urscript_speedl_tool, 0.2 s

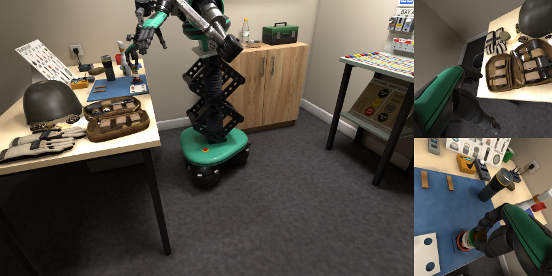R -460 340 1475, 0 100 -1, -90 0 44, 17, tips 15 30 124, 24 59 126, 6 64 125, -10 40 60, -21 40 54. L -229 175 1039, 0 100 -1, 69 1 73, 96, tips 15 12 123, 21 -106 124, 4 -106 125, -12 -107 122, -28 -104 102. Base. Camera 1207, -3 51 86, 100 5 0

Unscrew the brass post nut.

speedl(in_tool([-0.007, -0.006, -0.001, 0.00, 0.00, -2.05]), a=5) # right
rq_move(249) # right
set_thumb([0.000, 0.000, 0.000]) # right
set_index([0.000, 0.000, 0.000]) # right
set_middle([0.000, 0.000, 0.000]) # right
set_ring([0.000, 0.002, -0.007]) # right
set_little([-0.002, 0.005, -0.007]) # right
speedl(in_tool([0.000, 0.000, 0.000, 0.00, 0.00, 0.00]), a=5) # left
rq_move(0) # left
set_thumb([0.000, 0.000, 0.000]) # left
set_index([0.000, 0.000, 0.000]) # left
set_middle([0.000, 0.000, 0.000]) # left
set_ring([0.000, 0.000, 0.000]) # left
set_little([0.000, 0.000, 0.000]) # left
set_base([0.000, 0.000, 0.00])
